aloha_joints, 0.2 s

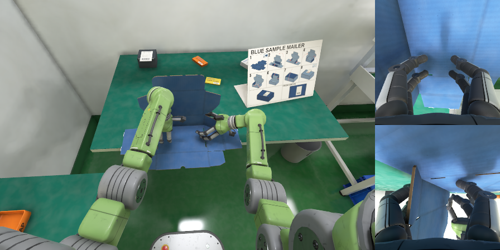R joints 12 4 37 52 85 -100 -144, 607 -106 32, 32 75 -58, -93 36 -6, 71, tips 18 -42 146, 18 44 146, -18 43 146, -18 -41 146. L joints -15 4 64 32 38 -118 52, 569 69 37, 8 1 -100, -100 5 -8, 45, tips 18 34 148, 18 -28 147, -18 -28 147, -18 34 148. Torso joints 681. Base. Camera 104 -4 720, 60 -3 -80, -5 -100 0
[-0.271, 0.069, 1.118, 0.559, 0.667, -2.061, 0.908, 0.36, 0.018, 0.034, 0.148, 0.018, -0.028, 0.147, -0.018, -0.028, 0.147, -0.018, 0.034, 0.148, 0.214, 0.071, 0.646, 0.906, 1.476, -1.738, -2.521, 0.56, 0.018, -0.042, 0.146, 0.018, 0.044, 0.146, -0.018, 0.043, 0.146, -0.018, -0.041, 0.146, 0.681, 0.000, 0.000, 0.000]

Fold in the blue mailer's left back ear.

[-0.249, 0.019, 1.141, 0.631, 0.659, -2.091, 0.688, 0.39, 0.018, 0.034, 0.147, 0.018, -0.033, 0.147, -0.018, -0.033, 0.147, -0.018, 0.033, 0.148, 0.210, 0.061, 0.625, 0.911, 1.450, -1.709, -2.567, 0.54, 0.018, -0.041, 0.146, 0.018, 0.043, 0.147, -0.018, 0.043, 0.146, -0.018, -0.035, 0.146, 0.680, 0.000, 0.000, 0.000]
